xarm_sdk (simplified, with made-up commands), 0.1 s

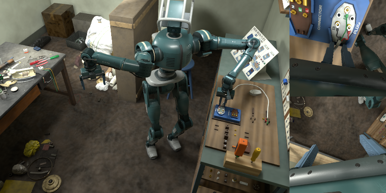R 164 -571 345, 0 0 -100, 0 100 0, 110. L 353 253 72, 1 0 -100, -63 -77 -1, 20. Base. Camera 1252 -659 1253, -68 25 -69, 35 94 0
right.set_servo_cartesian([163.7, -571.1, 345.0, -180.0, 0.0, -180.0])
right.set_gripper_position(850)
left.set_servo_cartesian([352.7, 252.5, 72.1, -179.5, -0.6, -39.3])
left.set_gripper_position(153)
base.move(0.0, 0.0, 0.0)

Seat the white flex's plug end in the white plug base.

left.set_servo_cartesian([353.4, 252.8, 79.8, -179.6, -0.5, -39.3])
base.move(-0.1, 0.0, 0.0)
